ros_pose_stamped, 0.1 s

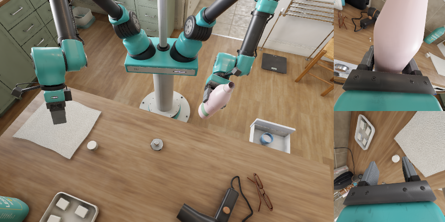R 703 -295 367, 57 -2 -82, -69 -55 -47, 58. L 574 261 330, 96 -23 -17, -18 -95 25, 62. Camera 982 107 913, -52 -4 -86, -8 100 0
right_pose: {position: {x: 0.7034, y: -0.2953, z: 0.3672}, orientation: {x: -0.838, y: 0.457, z: -0.266, w: 0.135}}
right_gripper: {position: 0.0584}
left_pose: {position: {x: 0.5745, y: 0.2612, z: 0.3295}, orientation: {x: 0.763, y: 0.010, z: 0.627, w: 0.157}}
left_gripper: {position: 0.0619}

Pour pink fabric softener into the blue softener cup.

right_pose: {position: {x: 0.7037, y: -0.2954, z: 0.3670}, orientation: {x: -0.838, y: 0.457, z: -0.266, w: 0.135}}
left_pose: {position: {x: 0.5842, y: 0.2120, z: 0.3422}, orientation: {x: 0.754, y: -0.040, z: 0.633, w: 0.168}}
left_gripper: {position: 0.0524}
